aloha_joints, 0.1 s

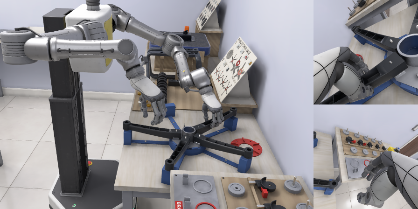R joints 107 137 -108 124 -110 65 -127, 362 -580 1093, 0 0 -100, 77 -64 0, 39, tips 14 23 134, 25 78 135, 7 79 136, -11 79 131. L joints 71 10 -84 77 46 -48 38, 638 -210 859, 5 5 -100, -56 83 1, 28, tips 15 -27 134, 24 -71 135, 6 -71 135, -11 -71 131. Torso joints 759. Base. Camera 380 -1512 1620, 0 89 -46, 100 2 4
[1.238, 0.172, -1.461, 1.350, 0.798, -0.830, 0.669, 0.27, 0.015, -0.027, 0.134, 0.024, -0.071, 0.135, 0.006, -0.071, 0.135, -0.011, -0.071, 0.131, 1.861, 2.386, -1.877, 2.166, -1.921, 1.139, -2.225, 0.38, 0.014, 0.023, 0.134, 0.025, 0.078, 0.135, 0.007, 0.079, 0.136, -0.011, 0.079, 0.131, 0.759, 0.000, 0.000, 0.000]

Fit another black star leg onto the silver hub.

[1.227, 0.166, -1.465, 1.338, 0.784, -0.823, 0.668, 0.12, 0.013, -0.066, 0.118, 0.023, -0.049, 0.127, 0.006, -0.059, 0.130, -0.011, -0.066, 0.129, 1.862, 2.386, -1.877, 2.166, -1.921, 1.140, -2.224, 0.38, 0.014, 0.023, 0.134, 0.025, 0.079, 0.135, 0.007, 0.078, 0.136, -0.011, 0.079, 0.131, 0.759, 0.000, 0.000, 0.000]
